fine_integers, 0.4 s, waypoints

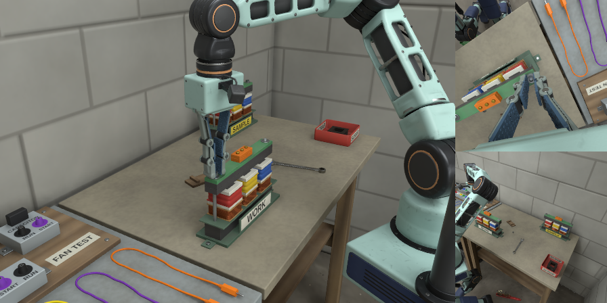R 308 326 174, 1 0 -100, -17 99 0, 13. Base. Camera -319 717 530, 76 -51 -40, -56 -83 0
30754,32609,17426,-2706,31163,39,1267,0,0,0

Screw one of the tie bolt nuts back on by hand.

30806,32510,17392,-2151,31210,51,30,-13,-7,-1
